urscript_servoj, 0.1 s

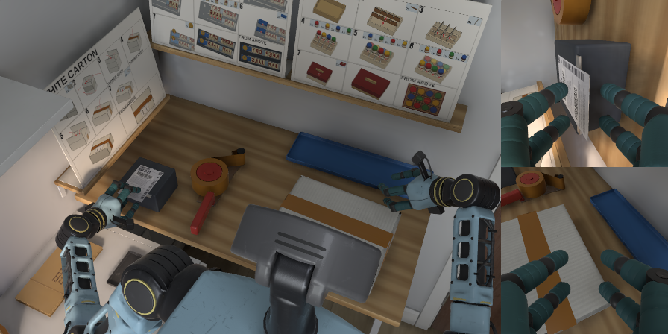R joints 46 3 -20 78 53 -83 50, 607 10 1093, 27 71 -64, 93 -36 0, 30, tips 19 -23 131, 19 23 131, -19 23 131, -19 -23 131. L joints -26 23 54 89 90 -48 -66, 370 625 938, 91 10 -41, -41 -4 -91, 30, tips 19 23 131, 19 -23 131, -19 -23 131, -19 23 131. Torso joints 789. Base. Camera -207 -102 1993, 58 35 -74, 51 -86 -1
servoj([0.7983, 0.0577, -0.3459, 1.3674, 0.9329, -1.4473, 0.8768]) # right
rq_move(187) # right
set_thumb([0.019, -0.023, 0.131]) # right
set_index([0.019, 0.023, 0.131]) # right
set_middle([-0.019, 0.023, 0.131]) # right
set_ring([-0.019, -0.023, 0.131]) # right
servoj([-0.4476, 0.3955, 0.9390, 1.5503, 1.5707, -0.8373, -1.1503]) # left
rq_move(187) # left
set_thumb([0.019, 0.023, 0.131]) # left
set_index([0.019, -0.023, 0.131]) # left
set_middle([-0.019, -0.023, 0.131]) # left
set_ring([-0.019, 0.023, 0.131]) # left
set_torso([0.789])
set_base([0.000, 0.000, 0.0000])

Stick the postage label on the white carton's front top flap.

servoj([0.7987, 0.0574, -0.3460, 1.3666, 0.9330, -1.4472, 0.8766]) # right
set_thumb([0.019, -0.022, 0.131]) # right
servoj([-0.4474, 0.3963, 0.9379, 1.5511, 1.5686, -0.8362, -1.1476]) # left
rq_move(191) # left
set_thumb([0.019, 0.021, 0.131]) # left
set_index([0.019, -0.020, 0.131]) # left
set_middle([-0.019, -0.021, 0.131]) # left
set_ring([-0.019, 0.020, 0.131]) # left
set_base([0.000, 0.000, -0.0002])
